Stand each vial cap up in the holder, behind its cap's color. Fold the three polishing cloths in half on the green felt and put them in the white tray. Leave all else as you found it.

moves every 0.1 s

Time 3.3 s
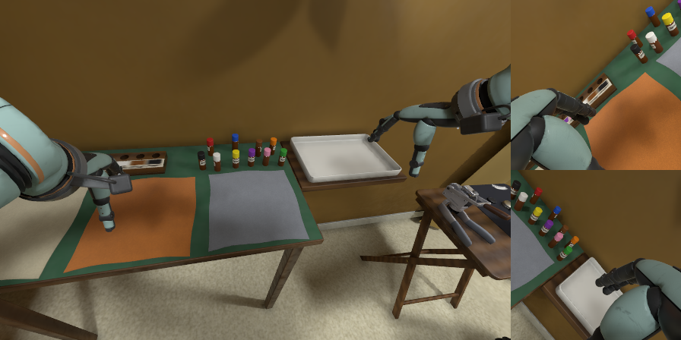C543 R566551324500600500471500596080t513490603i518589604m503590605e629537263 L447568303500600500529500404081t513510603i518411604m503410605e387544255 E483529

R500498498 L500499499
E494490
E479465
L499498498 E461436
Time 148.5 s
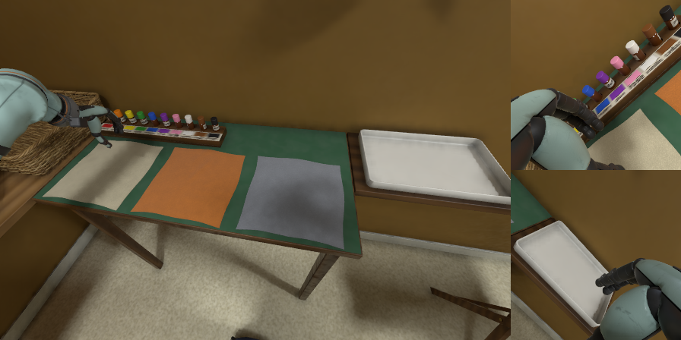C549 R604550284500600500519500598080t513490603i518589604m503590605e632535199 L401581356500600503490503401041t513488605i517434605m503434605e374561266 E512534

hold
hold
hold
hold
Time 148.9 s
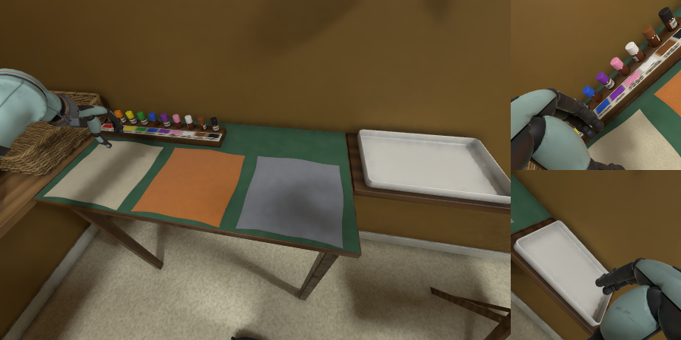C549 R604550284500600500519500598080t513490603i518589604m503590605e631536200 L401581357500600503490503401041t513488605i517434605m503434605e373561267 E512534

hold
E494500
E476500
E457500
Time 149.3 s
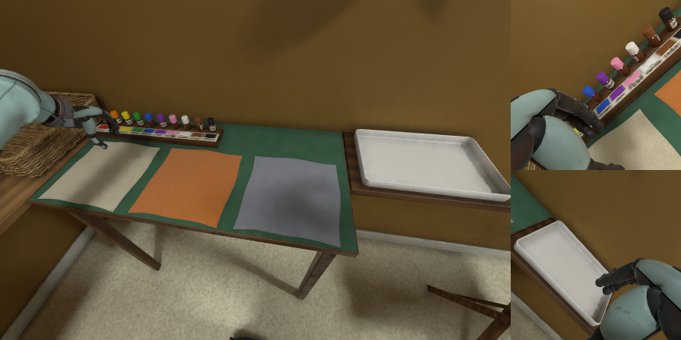C549 R603550287500600500516500599080t513490603i518589604m503590605e632536204 L397581354499600503493503400041t513488605i517434605m503434605e372561263 E510534

E452500
E466500
hold
hold
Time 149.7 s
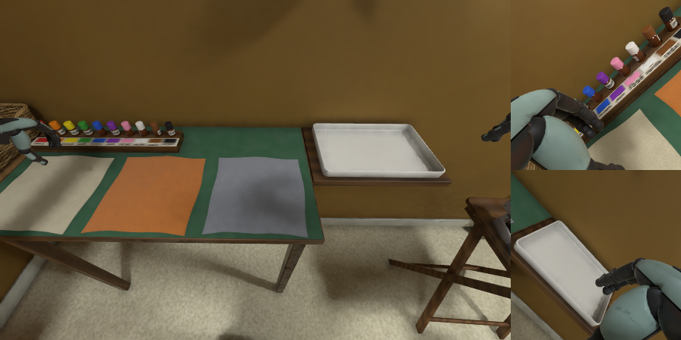C549 R592550302500600500500500600080t513490603i518589604m503590605e634535225 L378581336499600503509503400041t513488605i517434605m503434605e368561242 E500534

hold
hold
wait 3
R499499499500500501500
R497501500500501504500
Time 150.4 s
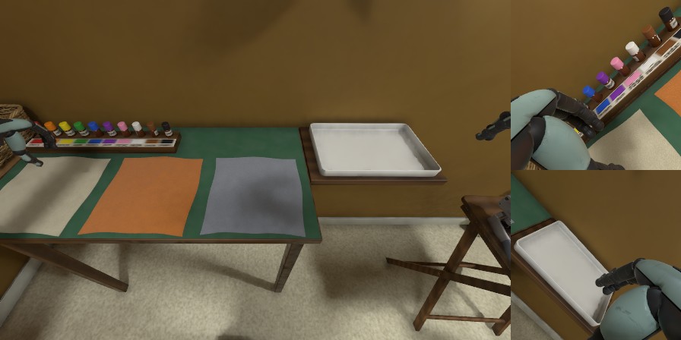C549 R591550303499600500500500600080t513490603i518589604m503590605e634535226 L378581335499600503509503400041t513488605i517434605m503434605e368561241 E500534

R493502501499503509500
R489503502499505513500
R485505504498506517500
R481505505497507521500
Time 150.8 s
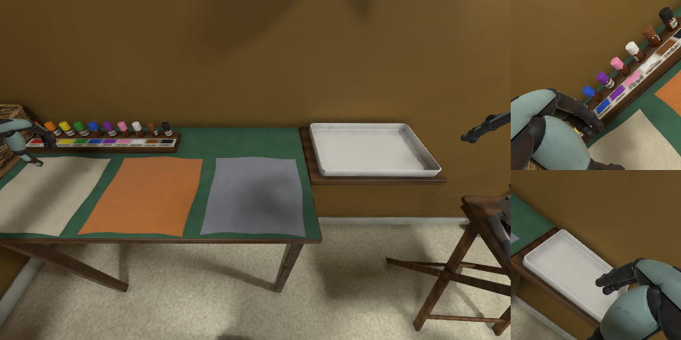C549 R586552305481598498506503600080t513490603i518589604m503590605e634537227 L378581335499600503509503400041t513488605i517434605m503434605e368561241 E500534

R478504505496509526500
R474503506494512531500
R470501507491513535500e501516509
R468498508488514539500e501518511
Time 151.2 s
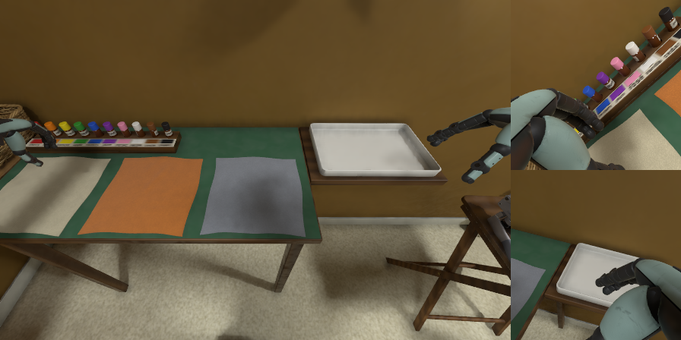C549 R573553308440580496518519596080t513490603i518589604m503590605e635541229 L378581335499600503509503400041t513488605i517434605m503434605e368561241 E500534

R466495510483516543500e499517512
R466491511478517546500e499517513
R467487513473517549500e498517515
R469485516468517551500e497516517
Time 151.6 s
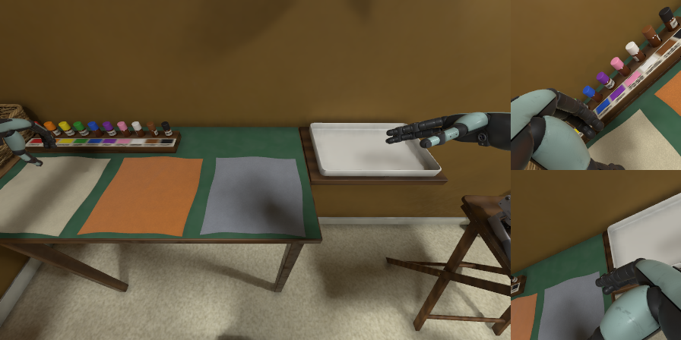C549 R556548313403523499513561578080t513490603i518589604m503590605e634548235 L378581335499600503509503400041t513488605i517434605m503434605e368561241 E500534

R472485519462517552500e496517519
R475487523456517552500e494517522
R478490526451515552500e493515523
R480497528446513552500e491513526
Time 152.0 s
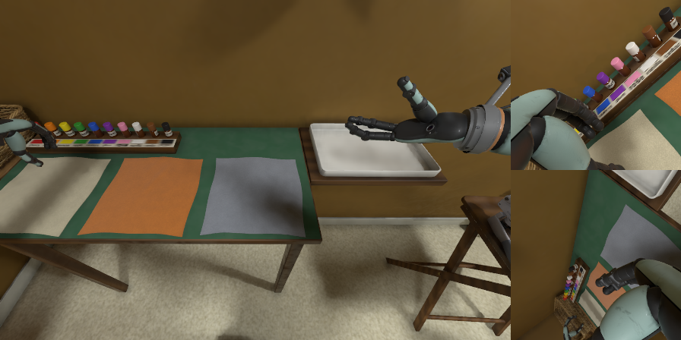C549 R545541325416457532464589526080t513490603i518589604m503590605e632555244 L378581335499600503509503400041t513488605i517434605m503434605e368561241 E500534

R481506530442511550500e490511527
R481515530440510548500e488508528
R479523528438509546500e487505528
R478528525437509544500e486501529
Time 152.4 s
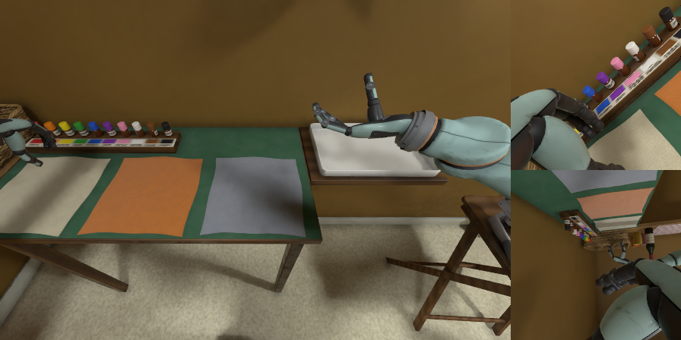C549 R538548340458464584412537472080t513490603i518589604m503590605e627558256 L378581335499600503509503400041t513488605i517434605m503434605e368561241 E500534

R480509528441512548500e482503532
R484485531446516553500e478504534
R483478528449517555500e475502535
R479484520450515552500e472501535
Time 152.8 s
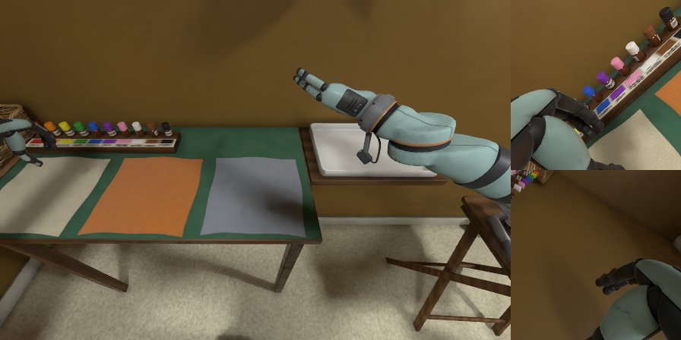C549 R530548353483524595416446498080t513490603i518589604m503590605e618559270 L378581335499600503509503400041t513488605i517434605m503434605e368561241 E500534

R475492510452513546500e471499533
R474504504455514537500e471495530
R477519500459515525500e472493526
R485536496462516513500e476493520
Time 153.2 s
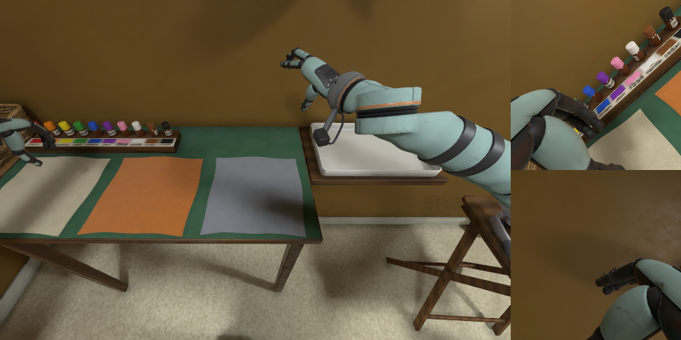C549 R519553356474570566460430558080t513490603i518589604m503590605e606557282 L378581335499600503509503400041t513488605i517434605m503434605e368560241 E500534

R495551491463517505500e482494515
R504555486466517499500e486494511
R509550483470517496500e489495509
R510540481475515494500e490495507
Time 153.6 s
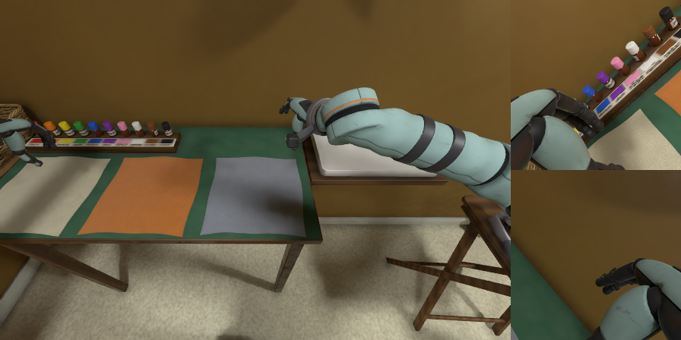C549 R520577349485595529482469593080t513490603i518589604m503590605e600555287 L378581335499600503509503400041t513488605i517434605m503434605e368560241 E500534

R510532481480513493500e491496506
R510524483484511493500
R509518486487508494500
R507512490491506496500
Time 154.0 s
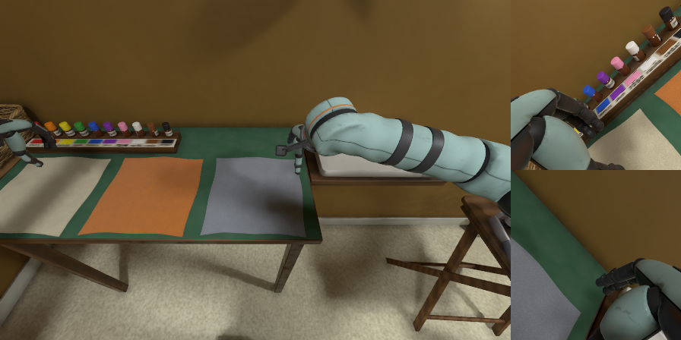C549 R524590342497600505496495600080t513490603i518589604m503590605e597554289 L378581335499600503509503400041t513488605i517434605m503434605e368561241 E500534

R505506493494504497500
R503502496
hold
hold
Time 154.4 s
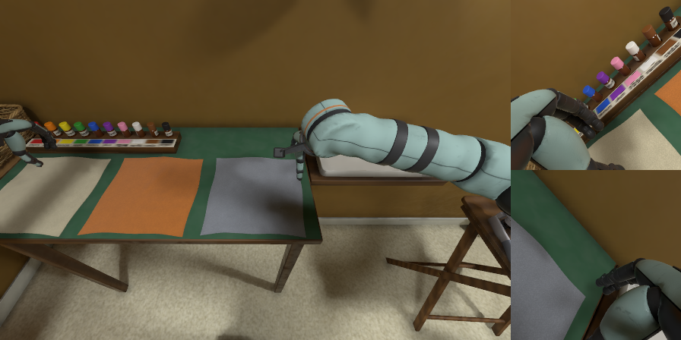C549 R526592340500600500500500600080t513490603i518589604m503590605e596553290 L378581335499600503509503400041t513488605i517434605m503434605e368561241 E500534

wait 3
R501497498
R502497498
hold
hold
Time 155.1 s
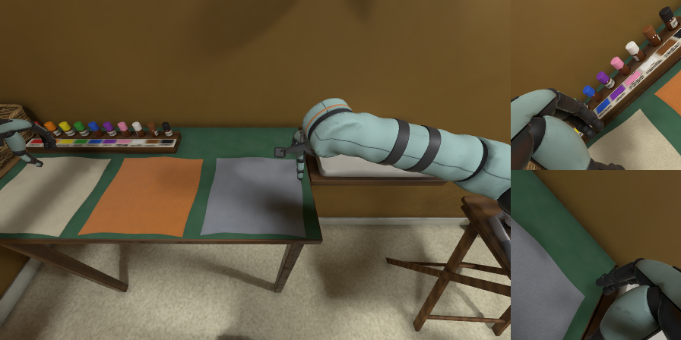C549 R526592340500600500500500600080t513490603i518589604m503590605e597553290 L378581335499600503509503400041t513488605i517434605m503434605e368561241 E500534

R501499500t500501500i500499500m500498500 L506499500
R500499501t500507501i500493501m500493500 L513500501
R500500503t500511501i500488501m500488500 L521501503500501500500
R501501505t500515501i500486501m500488500 L527501504
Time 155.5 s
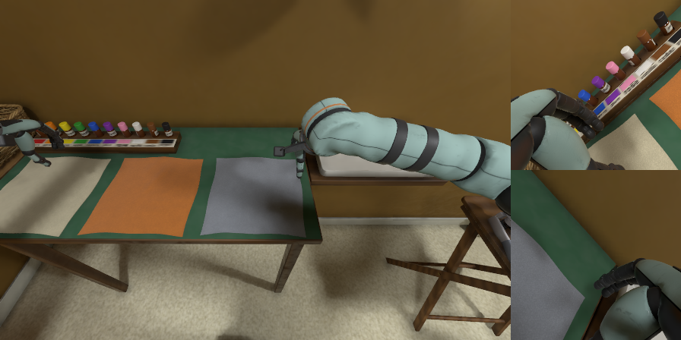C549 R526592341500600500500500600074t513496604i518582605m503583605e596553290 L383582336499600503509503400041t513488605i517434605m503434605e369561243 E500534

R501502506t500513500i500488500m500488500 L535503506500501500500
R501502507t500512500i500489500m500488500 L541504507
R500503508t500504500i500499500m500498500 L545504508499502499500e512511525
R500504508t500514498i500492499m500495499 L548504508e515513529
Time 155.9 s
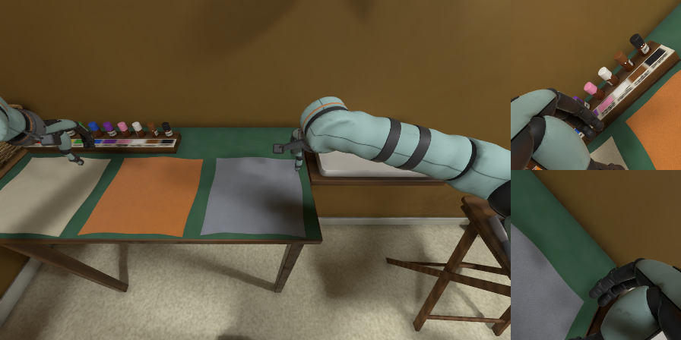C549 R525594345500600500500500600047t513510605i518569606m504570605e595555291 L400584339499600502507502400041t513488605i517434605m503434605e372563251 E500534

R500505508t500503500i500497500m500496500 L550505509500502500500
R501505508t500508499i500494499 L550505509500502500500
R500505508t501516497i500488498m500492499 L550505509
R500506507t500497500i500501500m500499500 L550505508500502499500
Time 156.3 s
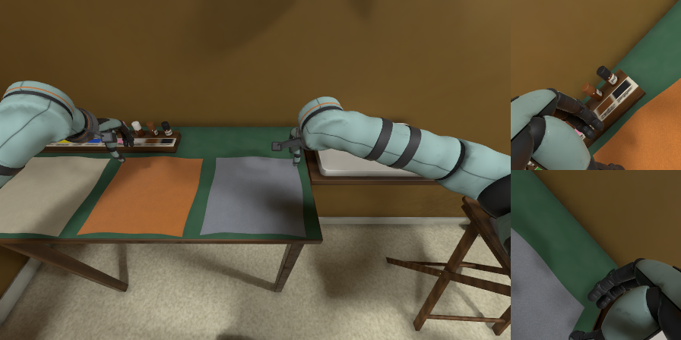C549 R525596348500600500500500600031t513519604i518562605m504565605e593556291 L421587344499600501505501400041t513488605i517434605m503434605e380567263 E500534

R501506506t500493501i500504501 L549505508
R501507505 L549505509500502500500
R500508504 L549505509500502500500e534512528
R500508504 L549505508500502499500
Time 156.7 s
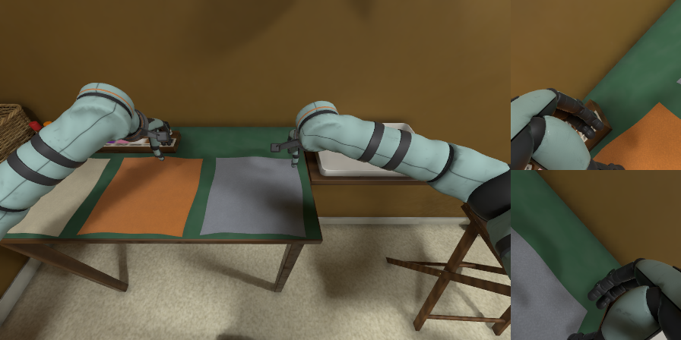C549 R525600351500600500500500600040t513513604i518566606m504566605e591559291 L443590348499600501503501400041t513488605i517434605m503434605e392571276 E500534

R500508503 L549505508
R500509502 L549506508500501500500
R500510502 L548510508500501500500
R500509501 L544514508500501499500
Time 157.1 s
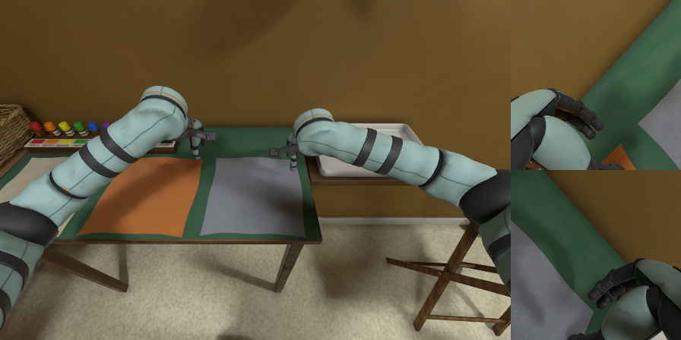C549 R525605353500600500500500600040t513513604i518566606m504566605e590562291 L464594352499600500501500400041t513488605i517434605m503434605e408574286 E500534

R500508500 L533521506
R500506500 L521527503
R500505499 L510526500
R499504499 L503521499
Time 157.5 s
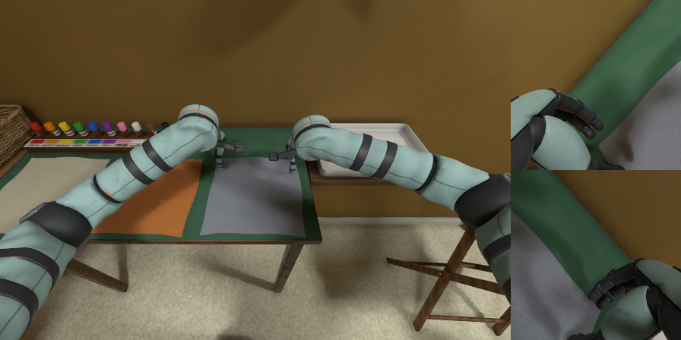C549 R525609353500600500500500600040t513513604i518566606m504566605e590564291 L475605355500600500500500400041t513488605i517434605m503434605e416579287 E500534

R499502499 L500515499
L499508499
hold
hold
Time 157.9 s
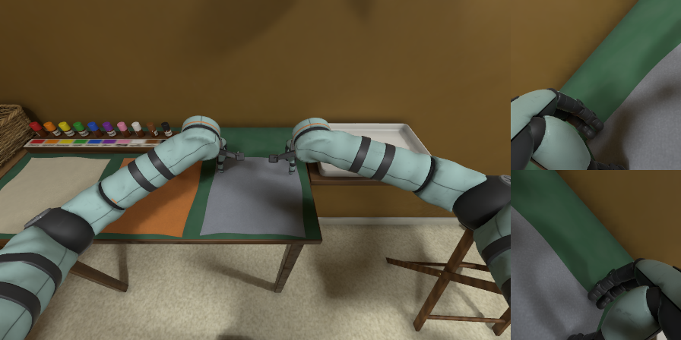C549 R525610353500600500500500600040t513513604i518566606m504566605e589564291 L475610355500600500500500400041t513488605i517434605m503434605e417581286 E500534

R500498499500500499500
hold
hold
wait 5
R499500499 L500500499
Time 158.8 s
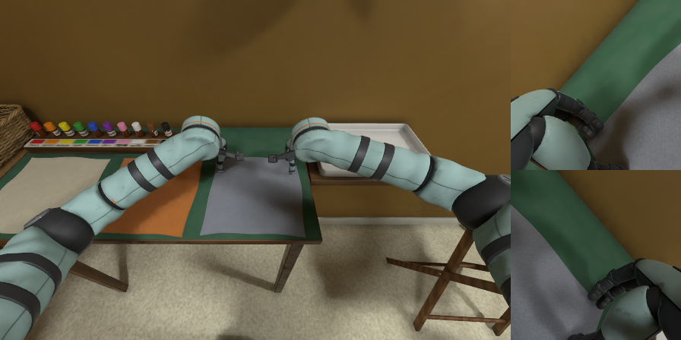C549 R525610354501600500500500600040t513513604i518566606m504566605e589564291 L475610355500600500500500400041t513488605i517434605m503434605e416581286 E500534

R499503498 L500503499
R500504498
hold
hold
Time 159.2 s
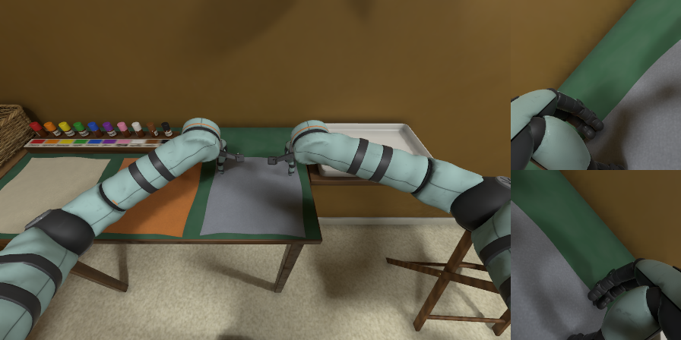C549 R525611354500600500500500600040t513513604i518566606m504566605e589565291 L475611355500600500500500400041t513488605i517434605m503434605e417582286 E500534

R500501499 L500500499
hold
L500500499
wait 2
Rt500506500i500495500m500495500 Lt500495500i500505500m500504500
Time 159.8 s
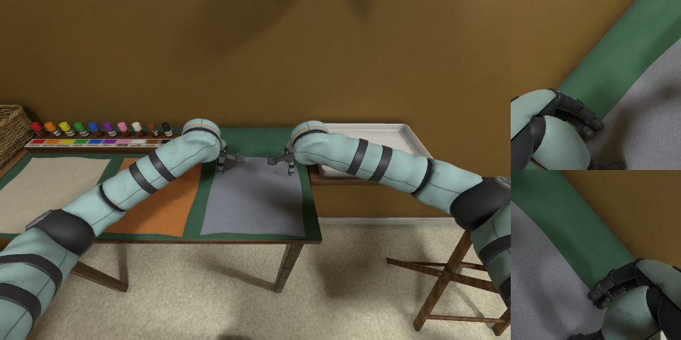C549 R524611354500600500500500600040t513513604i518566605m504566605e589565291 L475612355500600500500500400041t513488605i517434605m503434605e417582286 E500534

R501502499 L500500499
Ri500495500 L500501499m500505500
Rt500505500i500494500m500495500 Lt500495500i500505500m500504500
R500502499t500505500i500499500m500495500 Lt500494500i500505500m500504501
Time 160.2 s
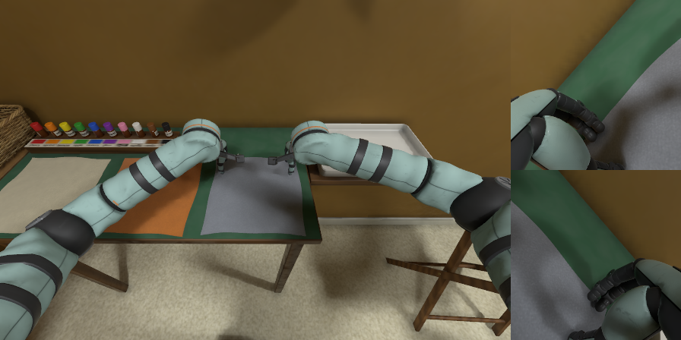C549 R525611354500600501500499600035t513516605i518565606m504562605e589565291 L475612355500600500500500400035t513486605i517437606m503439605e417582286 E500534

Rt500505500m500495500 Li500506500m500504501
Rt500506500m500495500 Lt500493499i500507499m500505500
Rm500495500 Lt500493499i500507499m500506499
Rt500504500m500495500 L500501499t500494500i500506500m500502500
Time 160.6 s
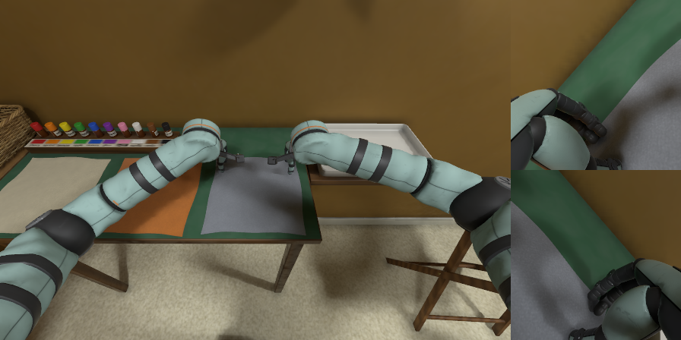C549 R524611354500600500500500600030t513518605i518566606m504556605e589565291 L475612355500600501500501400025t513480605i517444605m503441606e417582286 E500534

Rt500502499m500495500 Lt500496500
Rm500495500 Lt500496500i500504500
R500501499m500495500 Lt500495500i500505500
Rm500494500 Lt500495500i500505500
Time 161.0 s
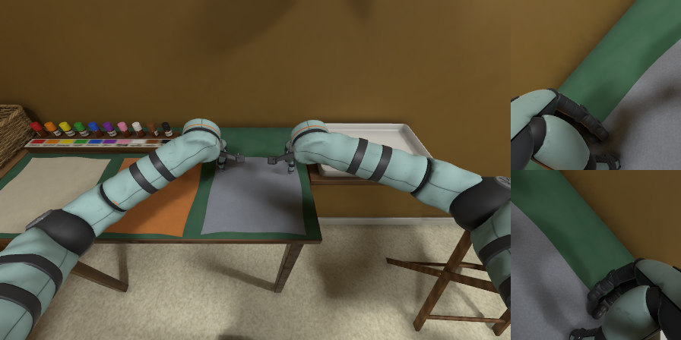C549 R525611354501600500500500600027t513519605i518565606m504552606e589565291 L475611355500600501500501400019t513477605i517449605m503441606e417582286 E500534

Rt500507499i500495499m500497499 Lt500494500i500505500
R500502498t501518495i500487497m500493496 Lt500493500i500506500
Rt503528490i499481495m500490495 Lt500492499i500506500m500501499
Rt503526489i499482495m500489495 Lt500497499i500506499
